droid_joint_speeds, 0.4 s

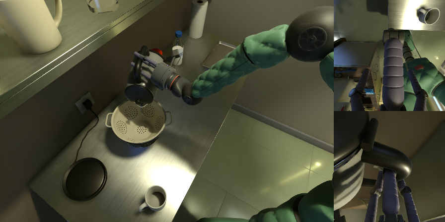R joints 39 16 30 92 -11 -67 -160, 603 -614 384, 83 -53 14, 41 77 50, 33. L joints -22 37 -4 82 -19 73 29, 568 35 394, 0 0 -100, 0 -100 0, 102. Torso joints 396. Camera 476 -74 822, 2 -58 -82, -100 -4 1

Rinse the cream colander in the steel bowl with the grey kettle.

[0.02, 0.00, -0.02, -0.01, -0.01, 0.07, 0.09, 0.99, 0.00, 0.00, 0.00, 0.00, 0.00, 0.00, 0.00, 0.00, 0.000]
